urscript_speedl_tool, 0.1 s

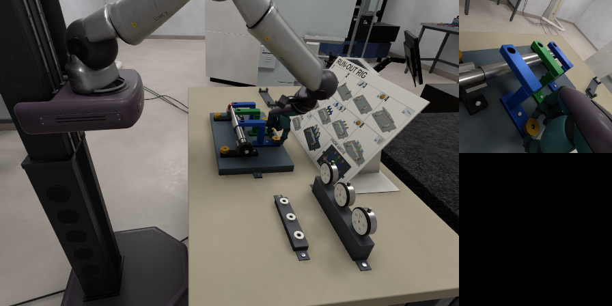R 168 419 741, -1 100 -1, -54 0 84, 18, tips 14 24 124, 16 69 125, 7 44 76, -9 40 68, -21 39 61. Base. Camera 1331, 2 55 84, 100 -4 0

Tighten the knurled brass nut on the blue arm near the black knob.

speedl(in_tool([0.000, 0.000, 0.000, 0.00, 0.00, 0.00]), a=5)
rq_move(223)
set_thumb([-0.048, 0.031, 0.001])
set_index([0.046, -0.030, 0.000])
set_middle([0.000, 0.000, 0.000])
set_ring([0.000, 0.000, 0.000])
set_little([0.000, 0.000, 0.000])
set_base([0.000, 0.000, 0.00])
